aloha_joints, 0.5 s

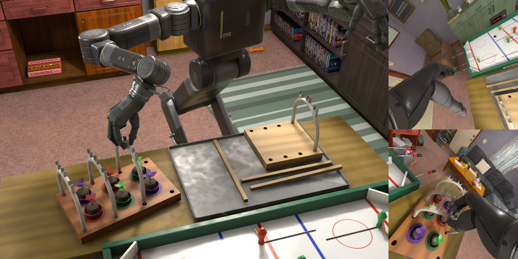R joints 91 82 -83 99 51 -103 98, 400 -597 203, 0 -5 -100, 3 -100 5, 8, tips 16 34 125, 24 56 126, 7 57 125, -10 43 56, -22 42 50. L joints 100 10 -48 66 47 -106 38, 599 80 427, 0 0 -100, -100 0 0, 96, tips 15 12 123, 21 -106 124, 4 -106 125, -13 -107 122, -28 -104 102. Torso joints 286. Base. Camera 1406 -931 979, -71 40 -58, 50 87 -2
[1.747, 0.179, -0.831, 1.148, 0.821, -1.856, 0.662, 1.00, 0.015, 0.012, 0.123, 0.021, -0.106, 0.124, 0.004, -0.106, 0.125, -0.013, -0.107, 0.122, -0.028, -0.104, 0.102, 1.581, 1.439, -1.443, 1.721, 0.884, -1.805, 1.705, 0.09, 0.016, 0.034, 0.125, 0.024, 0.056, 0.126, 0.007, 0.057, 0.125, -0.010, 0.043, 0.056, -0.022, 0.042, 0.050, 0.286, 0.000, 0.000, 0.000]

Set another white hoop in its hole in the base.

[1.746, 0.180, -0.831, 1.150, 0.821, -1.856, 0.662, 1.00, 0.015, 0.012, 0.123, 0.021, -0.106, 0.124, 0.004, -0.106, 0.125, -0.013, -0.107, 0.122, -0.028, -0.104, 0.102, 1.584, 1.419, -1.451, 1.693, 0.892, -1.833, 1.740, 0.00, 0.018, 0.045, 0.121, 0.023, 0.050, 0.123, 0.006, 0.053, 0.123, -0.010, 0.043, 0.056, -0.022, 0.042, 0.050, 0.286, 0.000, 0.000, 0.000]
